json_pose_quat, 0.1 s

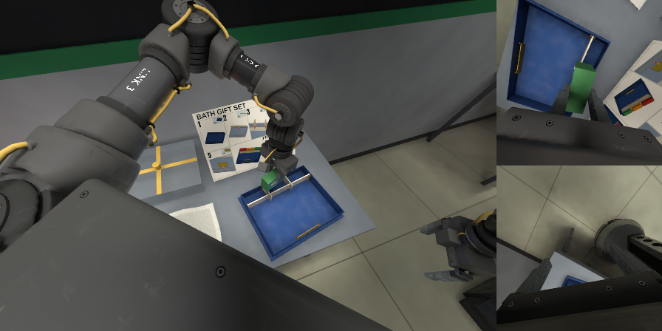R 400 -375 165, 0 0 -100, -100 0 0, 110. L 452 88 177, -1 0 -100, 44 90 0, 34. Base. Head 25 54. Camera 117 30 683, 53 25 -81, 42 -91 0
{"right": {"position": [0.400, -0.375, 0.165], "rotation": [0.001, -0.708, 0.707, 0.001], "gripper": 0.110}, "left": {"position": [0.452, 0.088, 0.177], "rotation": [0.004, -0.228, -0.974, 0.000], "gripper": 0.034}, "base": [0.000, 0.000, 0.000], "head": [0.436, 0.946]}

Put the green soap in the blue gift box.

{"right": {"position": [0.400, -0.375, 0.166]}, "left": {"position": [0.502, 0.054, 0.178], "rotation": [-0.002, -0.266, -0.964, 0.001], "gripper": 0.031}}
